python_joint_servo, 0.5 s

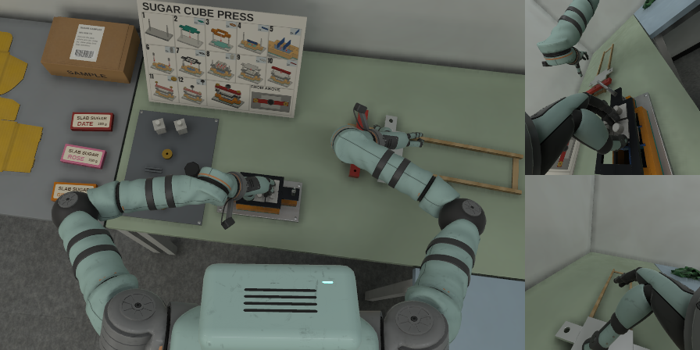R joints 58 43 -63 92 125 161 -87, 556 -305 119, 56 -30 -77, -27 -95 17, 81, tips 12 -17 100, 17 93 103, 3 96 102. L joints 55 50 -66 123 69 -63 36, 381 44 94, 1 -1 -100, -42 91 -2, 24, tips 12 -21 104, 19 -56 105, 5 -58 105. Torso joints 263. Base. Camera 83 21 1234, 29 1 -96, 4 -100 0
right.servo_j([1.021, 0.758, -1.107, 1.599, 2.186, 2.803, -1.526])
right.gripper.move(0.081)
right.move_thumb(0.012, -0.017, 0.100)
right.move_index(0.017, 0.093, 0.103)
right.move_middle(0.003, 0.096, 0.102)
left.servo_j([0.964, 0.879, -1.146, 2.149, 1.200, -1.095, 0.635])
left.gripper.move(0.024)
left.move_thumb(0.012, -0.021, 0.104)
left.move_index(0.019, -0.056, 0.105)
left.move_middle(0.005, -0.058, 0.105)
torso.move(0.263)
base.move(0.000, 0.000, 0.000)

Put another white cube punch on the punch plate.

right.move_index(0.017, 0.096, 0.101)
left.servo_j([0.992, 0.892, -1.138, 2.164, 1.235, -1.111, 0.648])
left.gripper.move(0.027)
left.move_thumb(0.013, -0.020, 0.104)
left.move_index(0.021, -0.061, 0.106)
